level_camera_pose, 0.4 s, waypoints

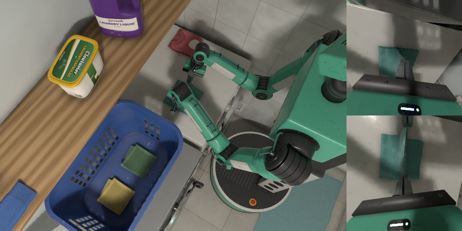R 63 1303 713, -24 95 -20, -94 -19 28, 3. L -7 1298 588, -11 97 22, -84 -21 49, 3. Base. Camera 1403, -2 93 36, 100 2 0
R516826428476595480406481528003 L498825397489597522416479549003 B500500500

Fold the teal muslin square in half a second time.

R511832432482596476406490531000 L493830399495598517414487550000
